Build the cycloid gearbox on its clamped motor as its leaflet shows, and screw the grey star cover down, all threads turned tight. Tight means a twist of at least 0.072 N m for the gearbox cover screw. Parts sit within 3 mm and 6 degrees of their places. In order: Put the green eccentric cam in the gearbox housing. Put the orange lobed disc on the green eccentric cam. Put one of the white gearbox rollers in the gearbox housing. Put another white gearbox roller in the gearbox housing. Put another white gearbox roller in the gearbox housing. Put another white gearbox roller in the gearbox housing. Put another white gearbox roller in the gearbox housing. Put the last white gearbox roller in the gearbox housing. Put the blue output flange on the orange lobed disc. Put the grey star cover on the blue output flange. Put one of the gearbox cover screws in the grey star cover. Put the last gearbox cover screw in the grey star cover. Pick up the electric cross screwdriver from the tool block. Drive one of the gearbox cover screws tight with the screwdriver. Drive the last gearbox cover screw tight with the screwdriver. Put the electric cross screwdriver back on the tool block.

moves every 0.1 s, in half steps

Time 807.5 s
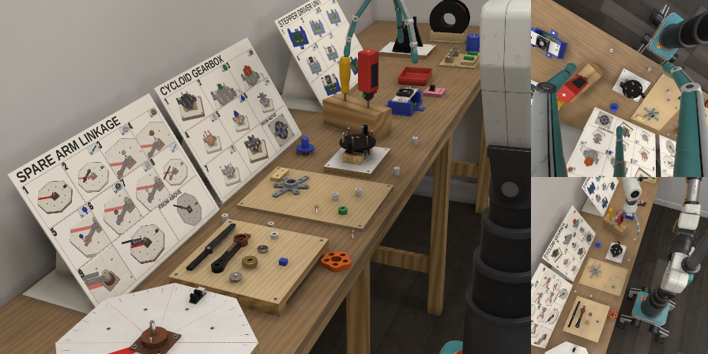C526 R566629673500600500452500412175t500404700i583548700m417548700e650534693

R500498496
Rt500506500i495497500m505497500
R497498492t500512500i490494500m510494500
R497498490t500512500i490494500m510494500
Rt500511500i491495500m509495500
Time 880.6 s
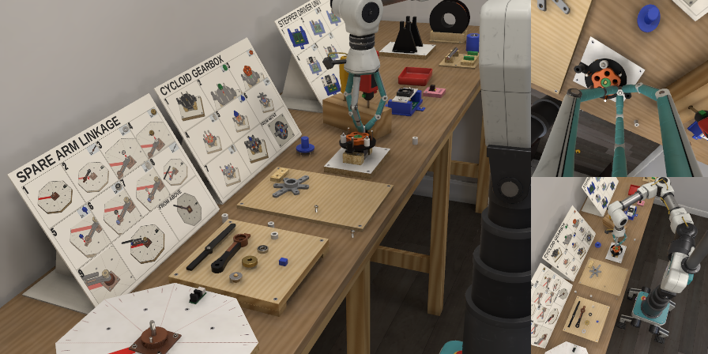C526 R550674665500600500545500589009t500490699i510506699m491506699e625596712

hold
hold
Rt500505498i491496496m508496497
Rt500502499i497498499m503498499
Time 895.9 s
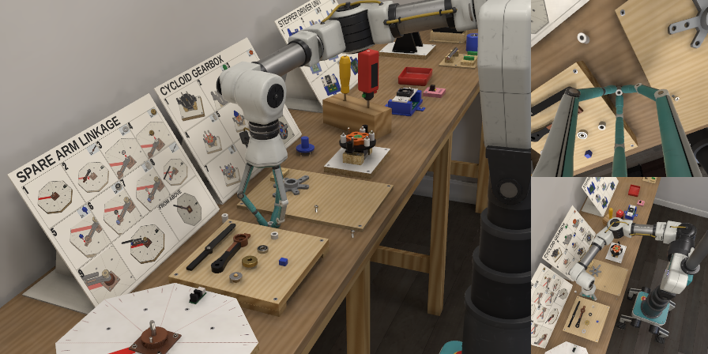C526 R492691582500600500600500506009t500488699i509505699m491505699e544609653

hold
hold
R502472500
R506444504
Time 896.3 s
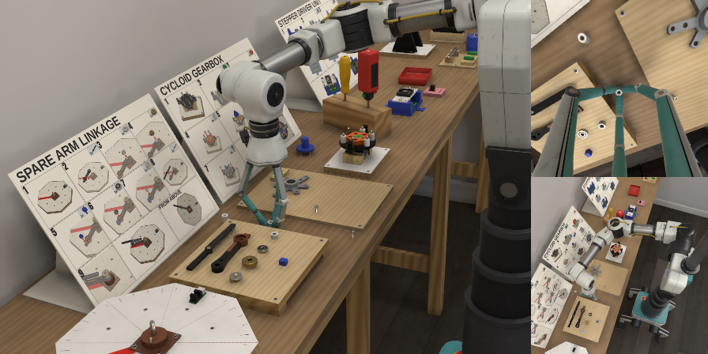C526 R492689582500600500600500506009t500487699i509505699m491505700e544608654

R520414524t500506498m508495497
R538400549i492496497
R560400581m509495497
R578410605m509495496
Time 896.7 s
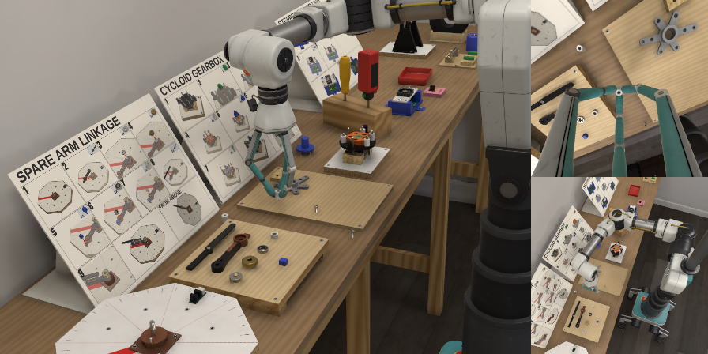C526 R499674591499600500600501506009t500488699i509505699m491505700e548601663

R592428622t500507498i491495497m510494496
R600442632i491494496
R603458637m510494496
R605468639e625478618
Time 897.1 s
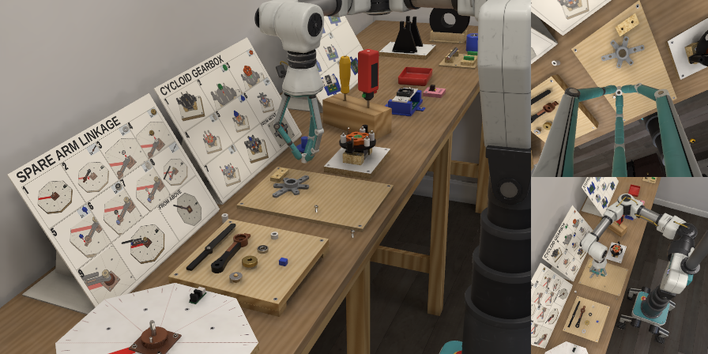C526 R515665613499600500600501506009t500488699i509505699m491505699e563596684

R605480639
R605486637
R600494630
R592502622
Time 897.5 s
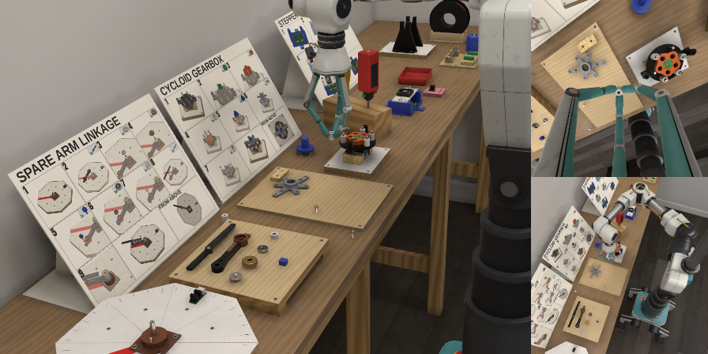C526 R531663635499600500600501506009t500488699i509505699m491505699e587593701

R578510603
R563516583
R544522556
R525524532
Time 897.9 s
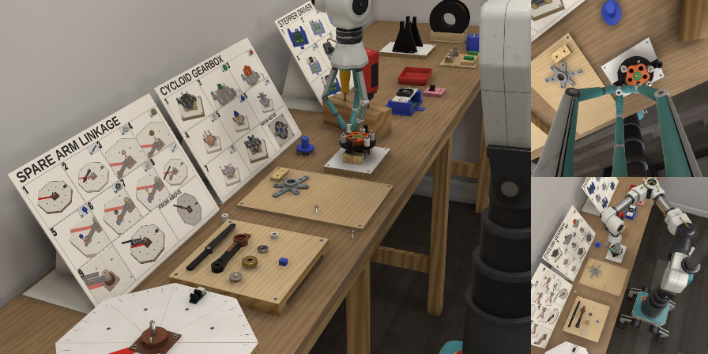C526 R541666649500600500600501506009t500488699i509505699m491505699e606594709

R513520513
hold
hold
hold
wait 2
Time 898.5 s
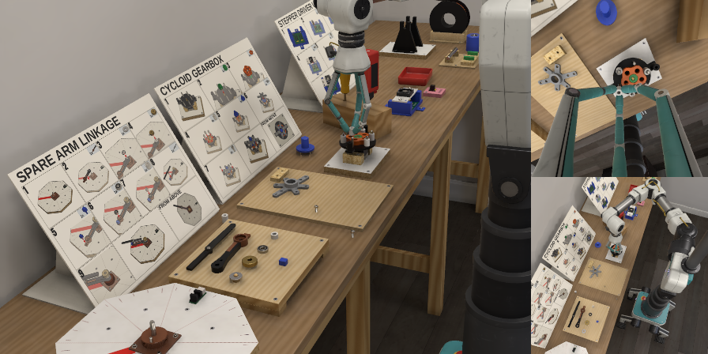C526 R543668650500600500600500506009t500488699i509505699m491505699e608596709

hold
R500500498i490496497m510493496
R502504498
R502508498
R502510498
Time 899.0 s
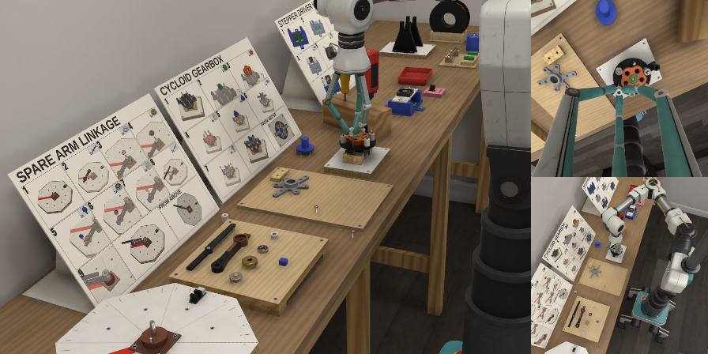C526 R543669650500600500600500506009t500488699i509506700m491504699e608596709

R500510498t500508497i491494496
R500510498
R500510496t500505498i495495497m508497497
R502512496
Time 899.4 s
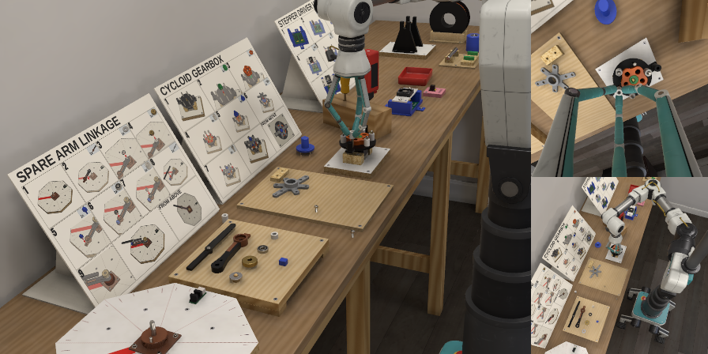C526 R543671650500600500600500506009t500488699i509506699m490504699e608597709

R500512498
R500512498i494495498
R500512498e506498502
R500512498
